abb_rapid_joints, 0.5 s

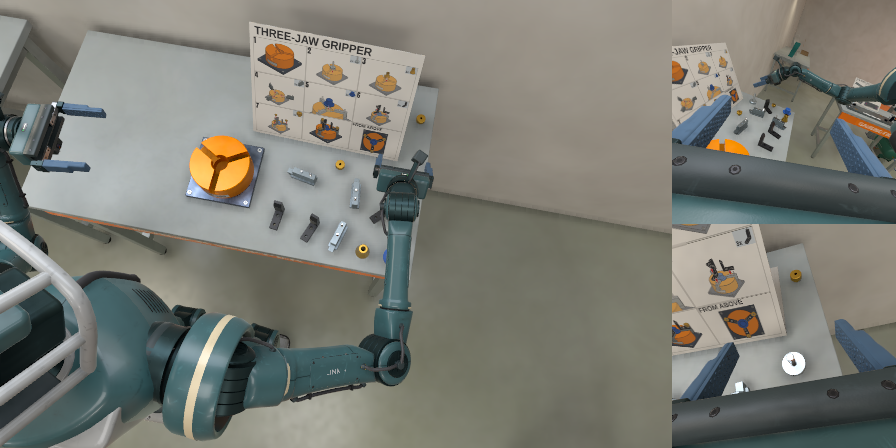R joints 19 55 -13 91 -130 49 8, 583 -447 138, 76 2 -65, 3 -100 0, 107. L joints 19 25 14 121 -72 85 -30, 393 160 362, 18 -98 -7, -98 -18 11, 110. Torso joints 493. Base. Camera 150 -385 1079, 25 7 -97, 23 -97 -1
T_ROB_R: MoveAbsJ [18.7,54.7,-13.1,90.9,-130.0,49.2,8.3], vmax, fine, tool0;
T_ROB_R: g_MoveTo 106.7;
T_ROB_L: MoveAbsJ [18.9,24.8,13.9,120.8,-72.4,85.4,-30.1], vmax, fine, tool0;
T_ROB_L: g_MoveTo 110.0;
Set_torso [492.5];
Set_base [0.0,0.0,0.0];

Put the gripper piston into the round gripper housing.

T_ROB_R: MoveAbsJ [17.0,50.4,-15.5,85.0,-132.4,42.6,5.8], vmax, fine, tool0;
T_ROB_R: g_MoveTo 39.7;
